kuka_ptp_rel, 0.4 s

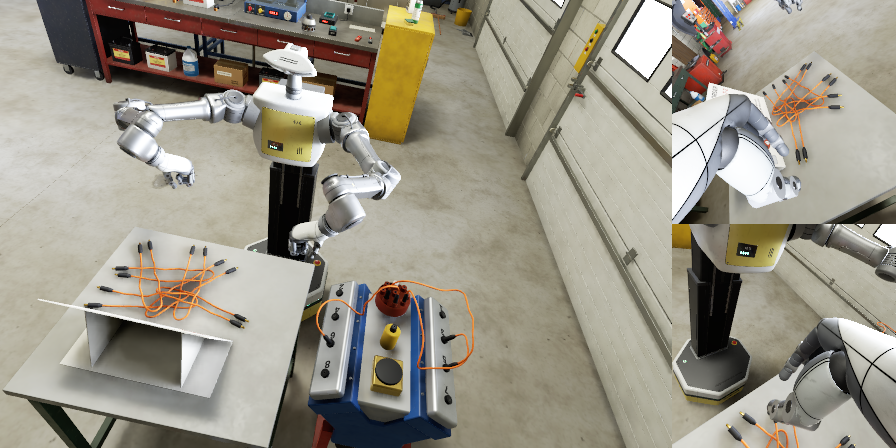R joints 73 67 -44 97 134 -104 -56, 541 -269 341, -14 -9 -99, -49 87 -1, 15, tips 15 29 134, 16 73 135, 7 47 80, -11 44 71. L joints 83 45 -46 62 109 -94 -50, 743 195 342, -3 3 -100, -1 100 3, 16, tips 15 -28 134, 17 -73 135, 7 -47 80, -11 -43 71. Torso joints 773. Base. Camera 1552 284 1200, -75 -1 -66, -14 98 14

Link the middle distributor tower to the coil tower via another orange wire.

R: PTP_REL {A1 0.13, A2 -0.23, A3 -0.09, A4 -0.11, A5 -0.09, A6 -0.01, A7 0.13}
R: GRIP(14.5)
L: PTP_REL {A1 -0.02, A2 -0.04, A3 0.03, A4 -0.37, A5 0.01, A6 -0.09, A7 -0.31}
L: GRIP(15.4)
SET_base({forward 3.3, left -67.5, turn_left -0.07})
